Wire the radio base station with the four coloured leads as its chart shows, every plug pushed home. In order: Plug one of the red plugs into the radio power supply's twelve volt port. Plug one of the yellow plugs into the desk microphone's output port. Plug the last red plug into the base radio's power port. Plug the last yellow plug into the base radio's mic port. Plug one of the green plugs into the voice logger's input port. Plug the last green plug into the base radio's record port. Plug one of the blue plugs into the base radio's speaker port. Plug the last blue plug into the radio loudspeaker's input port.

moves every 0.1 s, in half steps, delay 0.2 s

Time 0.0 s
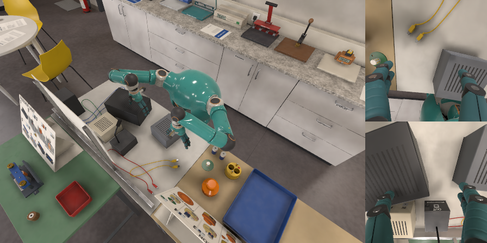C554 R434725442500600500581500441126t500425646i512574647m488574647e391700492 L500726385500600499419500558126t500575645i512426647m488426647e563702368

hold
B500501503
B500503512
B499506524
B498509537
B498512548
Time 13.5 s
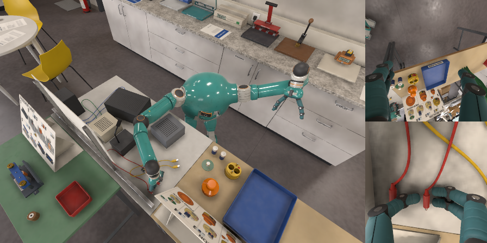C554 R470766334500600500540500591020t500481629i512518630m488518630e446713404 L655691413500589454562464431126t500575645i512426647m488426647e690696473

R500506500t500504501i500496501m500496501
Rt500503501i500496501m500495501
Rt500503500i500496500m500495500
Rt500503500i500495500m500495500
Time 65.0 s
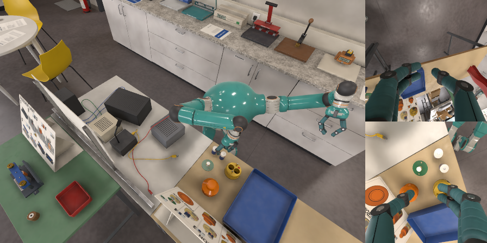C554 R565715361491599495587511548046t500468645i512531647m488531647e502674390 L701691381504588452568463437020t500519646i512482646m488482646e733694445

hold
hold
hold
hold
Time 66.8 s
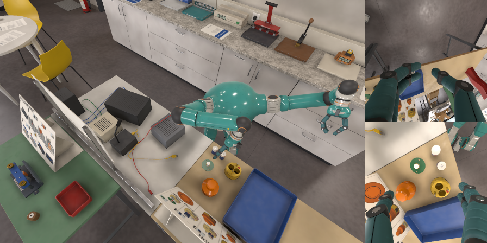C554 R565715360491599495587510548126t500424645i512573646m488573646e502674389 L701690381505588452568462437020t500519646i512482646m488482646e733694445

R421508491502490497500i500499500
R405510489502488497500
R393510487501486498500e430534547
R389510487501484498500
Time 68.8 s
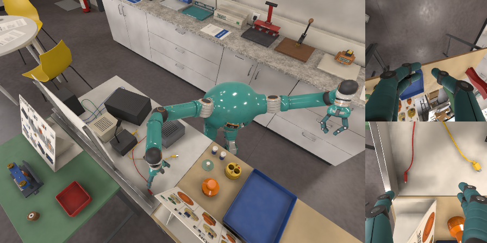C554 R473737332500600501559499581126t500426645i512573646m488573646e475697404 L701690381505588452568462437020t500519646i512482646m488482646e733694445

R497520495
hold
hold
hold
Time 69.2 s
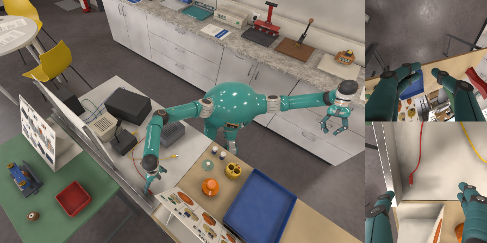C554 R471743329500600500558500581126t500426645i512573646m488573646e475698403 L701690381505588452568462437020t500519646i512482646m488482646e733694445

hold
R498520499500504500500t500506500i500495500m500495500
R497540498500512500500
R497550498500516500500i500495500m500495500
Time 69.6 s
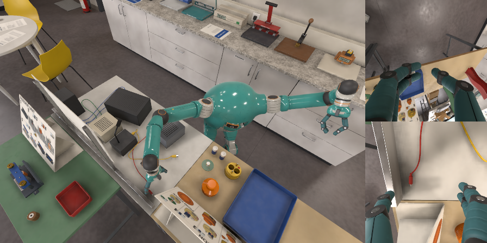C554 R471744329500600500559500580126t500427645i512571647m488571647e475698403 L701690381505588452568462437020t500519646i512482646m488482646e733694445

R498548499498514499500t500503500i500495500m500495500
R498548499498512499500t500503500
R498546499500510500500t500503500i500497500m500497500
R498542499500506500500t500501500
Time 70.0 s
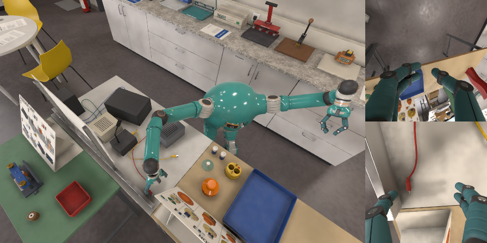C554 R470754329500600500568500574114t500433646i512564647m488564647e474701404 L701690381505588452568462437020t500519646i512482646m488482646e733694445

R500534500t500505502i500495501m500495501
R500520500t500500501i500499500m500499500
Rt500505501i500496501m500496501
Rt500499499i500502500m500502500
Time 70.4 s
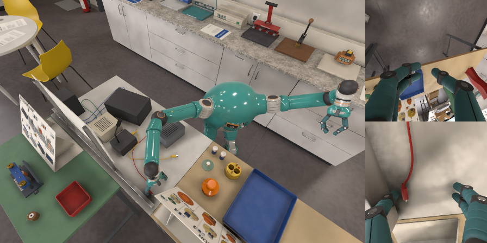C554 R470762329500600500570500572107t500437647i512561647m488561647e473703404 L701690381505588452568462437020t500519646i512482646m488482646e733694445

Ri500502499m500502499
Rt500501499i500499499m500499499
Rt500510499i500490499m500490499
Rt500512500i500488500m500488500
Rt500510500i500488500m500488500
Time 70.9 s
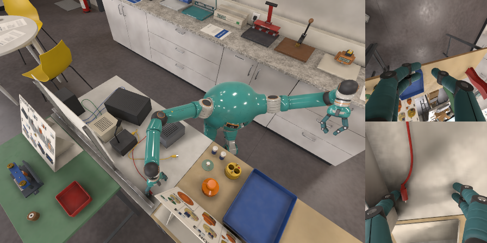C554 R470762329500600500569500572101t500440646i512558647m488558647e473703404 L701690381505588452568462437020t500519646i512482646m488482646e733694445

Rt500506500i500488496m500487496
Rt500504500i500489494m500489494
Rt500505500
Rt500507496i500497497m500498497
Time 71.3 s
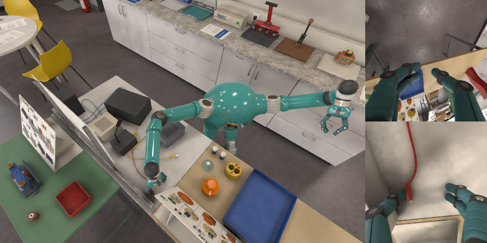C554 R470762329500600500569500572074t500450646i512542643m488541643e473703404 L701690381505588452568462437020t500519646i512482646m488482646e733694445

Rt500507495i500501500m500501500
Rt500503501i500496499m500496499
Rt500510502i500491498m500491498
Rt500503497i500501500m500501500
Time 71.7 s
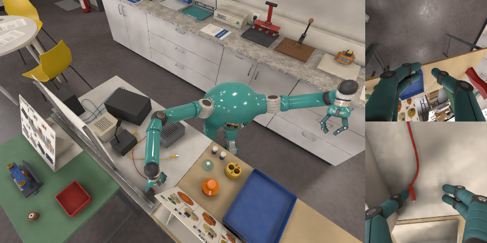C554 R470762329500600500569500572064t500457643i512539641m488539641e473703404 L701690381505588452568462437020t500519646i512482646m488482646e733694445

Rt500505497i500500501m500500501
Rt500506497i500498500m500498500
Rt500497498i500503500m500503500
Rt500496498
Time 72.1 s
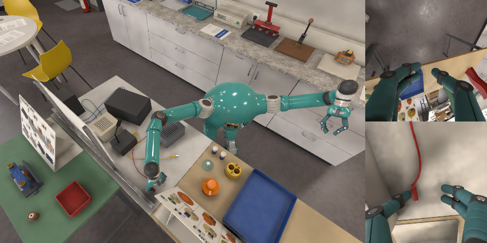C554 R470762329500600500569500572054t500464641i512536640m488536640e473703404 L701690381505588452568462437020t500519646i512482646m488482646e733694445

Ri500504500m500504500
Rt500498499
hold
R507500508
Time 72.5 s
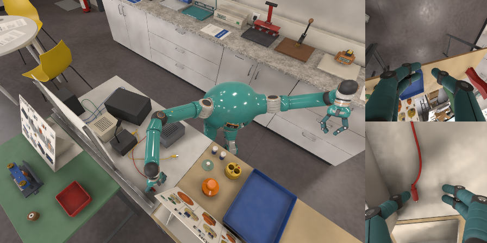C554 R470762329500600500569500572061t500461639i512539640m488539640e473703404 L701690381505588452568462437020t500519646i512482646m488482646e733694445

R515500517
R522498524500502500500
R523496526
R509490507
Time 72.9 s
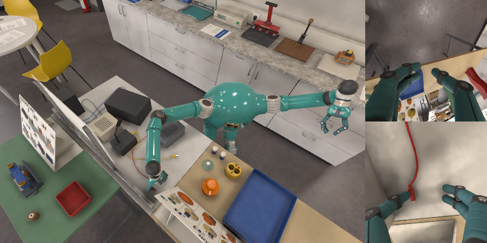C554 R473762332500600499570501572062t500460639i512539640m488539640e471702407 L701690381505588452568462437020t500519646i512482646m488482646e733694445

R491484488
R484482478
R485484480
R491490488
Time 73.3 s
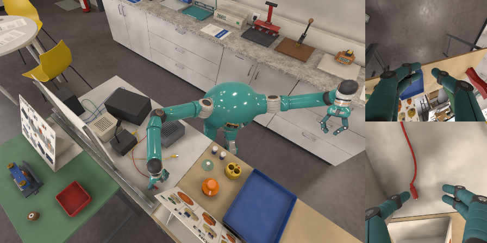C554 R473759331500600500570500571062t500460639i512539640m488539640e472702406 L701690381505588452568462437020t500519646i512482646m488482646e733694445

hold
hold
hold
hold
hold
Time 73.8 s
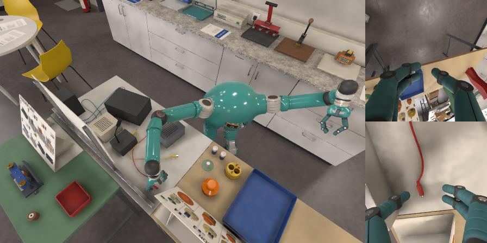C554 R472757330500600500570500571062t500460639i512539640m488539640e473702405 L701690381505588452568462437020t500519646i512482646m488482646e733694445

Rt500502498i500497495m500497495
Rt500509492i500489490m500489490
Rt500511491i500489492m500489492
Rt500509493i500490495m500490495
Ri500493498m500493498
Rt500502499i500494499m500494499
Rt500502500i500495500m500495500
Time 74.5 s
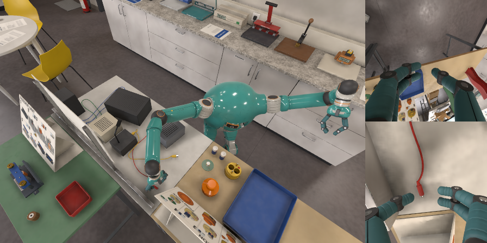C554 R472757330500600500570500571038t500472630i512526631m488526631e473702405 L701690381505588452568462437020t500519646i512482646m488482646e733694445

Rt500503500i500495500m500495500
Rt500508500i500496500
Rt500505499i500499499m500499499
Rt500501500i500499500m500499500
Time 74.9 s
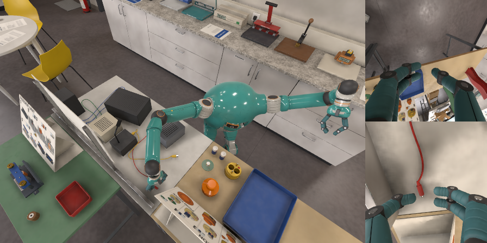C554 R472757330500600500570500571028t500475629i512520630m488520630e473702405 L701690381505588452568462437020t500519646i512482646m488482646e733694445

Rt500499500i500499500m500499500
Rt500504499i500495499m500495499
Rt500501500i500500501m500500501
Rt500504499i500497499m500497499
Rt500501501i500502501m500502501
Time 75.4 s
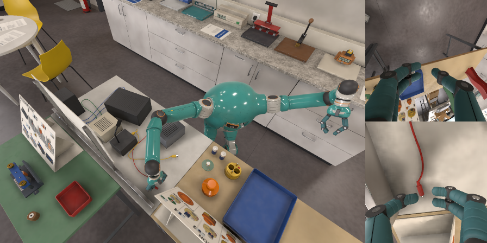C554 R472757330500600500570500571020t500480628i512516630m488517630e473702405 L701690381505588452568462437020t500519646i512482646m488482646e733694445

R498502499500498500500
R491512495500482500500e503498492
R485526490500464500500e506500489
R486536489500462500500
R486538492500470500500
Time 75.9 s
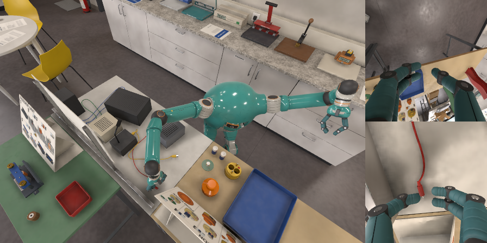C554 R470759329500600500563500577020t500481629i512518631m488518631e474702403 L701690381505588452568462437020t500519646i512482646m488482646e733694445

R492532497500482500500
R497524498
R500514500
hold
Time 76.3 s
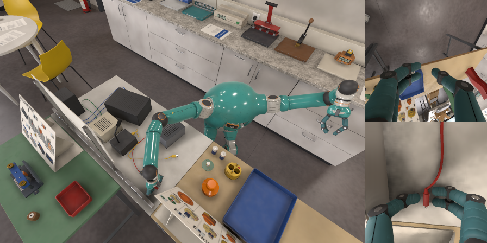C554 R468766328500600500548500588020t500481629i512518630m488518630e474703402 L701690381505588452568462437020t500519646i512482646m488482646e733694445

Rm500500501
hold
Rt500503501i500498501m500497501
Rt500505501i500496501m500496501
R498508499m500496501
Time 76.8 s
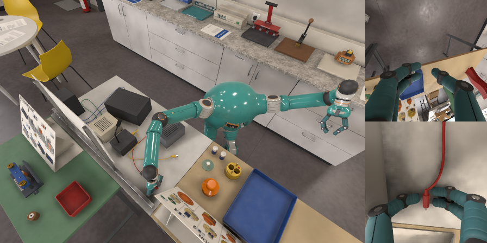C554 R468766328500600500547500588020t500481629i512518630m488518630e474704402 L702690382505588452568462437020t500519646i512482646m488482646e733694445

R498506499t500503501i500496501m500496501
Rt500502501i500496501m500495501
Rt500503500i500496500m500495500
Rt500498500i500495500m500501500
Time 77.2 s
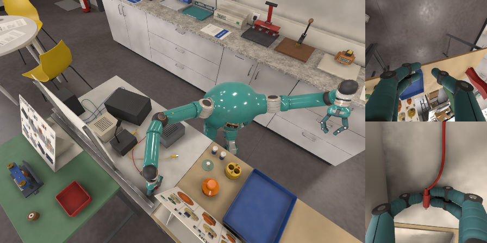C554 R468766327500600500547500588010t500486629i512514630m488513630e474704402 L702690382505588452568462437020t500519646i512482646m488482646e733694445

Ri500495500m500501500
Ri500495500
Ri500496500
Rt500502500i500499500m500499500
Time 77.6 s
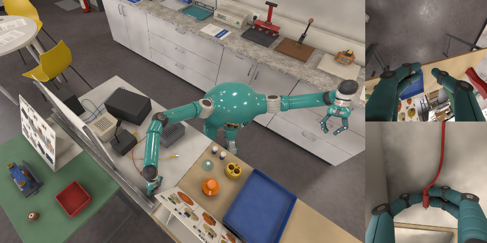C554 R468766328500600500547500588009t500485629i512509630m488512630e474704402 L702690382505588452568462437020t500519646i512482646m488482646e733694445

Rt500505498i500498499m500497499
Rt500507497i500496498m500495498
R497504500t500507497
hold
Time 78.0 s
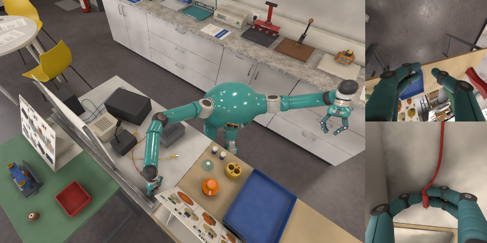C554 R468766328500600500547500588007t500486629i512508630m488512630e474704402 L702690382505588452568462437020t500519646i512482646m488482646e733694445

R497506500m500495498
hold
hold
hold
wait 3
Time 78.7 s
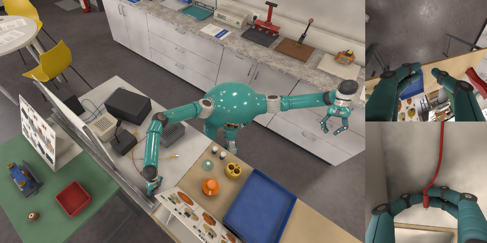C554 R468766328500600500547500588006t500487628i512508630m488511630e474704402 L702690382505588452568462437020t500519646i512482646m488482646e733694445

hold
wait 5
R499488502
R499474502
R502452507
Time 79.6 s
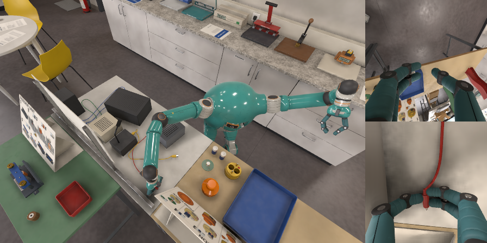C554 R468766328500600500547500588006t500487629i512509630m488511630e474703402 L701690381505588452568462437020t500519646i512482646m488482646e733694445

R508436516497504498500
R513420525492512494500
R515412532488518493500
R520406536485524490500
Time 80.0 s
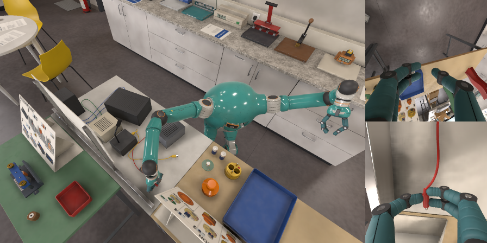C554 R470753331502600497551501586006t500487629i512509630m488511630e472701407 L701690381505588452568462437020t500519646i512482646m488482646e733694445

R527402537482526491500
R533404533482528491500
R535408530482530491500
R536418523483528492500
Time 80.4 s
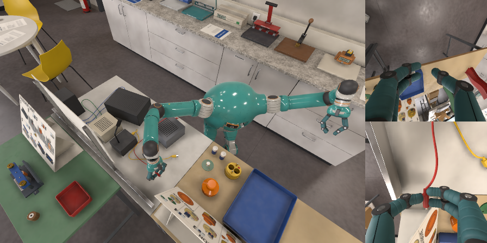C554 R475732338506598483567509574006t500487629i512509630m488511630e468700418 L701690382505588452568462437020t500519646i512482646m488482646e733694445

R532428517484524495500
R529438515485520496500
R526446513488518496500
R521456509490514497500
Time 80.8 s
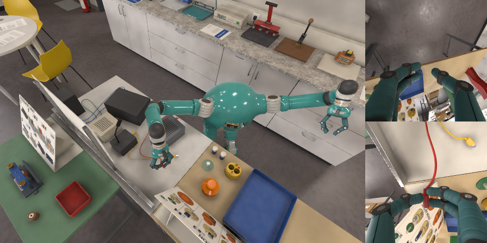C554 R482716341506595469580515559006t500487629i512509630m488511630e467699422 L701690381505588452568462437020t500519646i512482646m488482646e733694445

R515468507491512498500
R509482505
hold
hold
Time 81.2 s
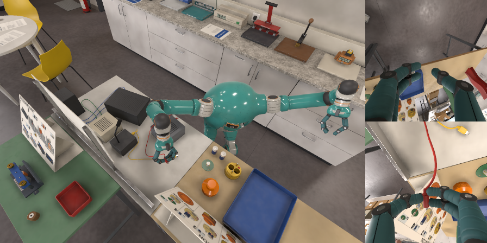C554 R486708343504593463585517550006t500487629i512509630m488511630e467699423 L701690381505588452568462437020t500519646i512482646m488482646e733694445

hold
B500500498
B500502493
B501504484
B502507474
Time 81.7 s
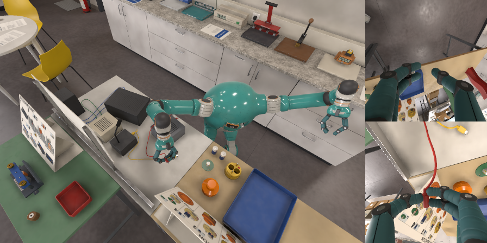C554 R486708343504593463585517551006t500487629i512509630m488511630e467698423 L701690381505588452568462437020t500519646i512482646m488482646e733694445

B503509464
B503511455
B504512448
B504514441
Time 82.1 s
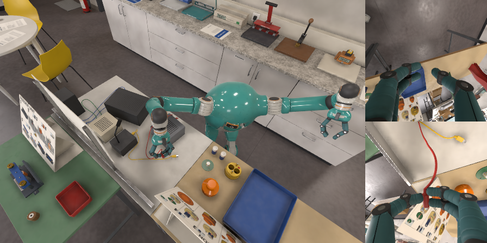C554 R479708351501593463588517544006t500487629i512509630m488511630e466698432 L697690374501588452563462433020t500519646i512482646m488482646e733694434

B505516435
B506517430
B506518425
B506519422
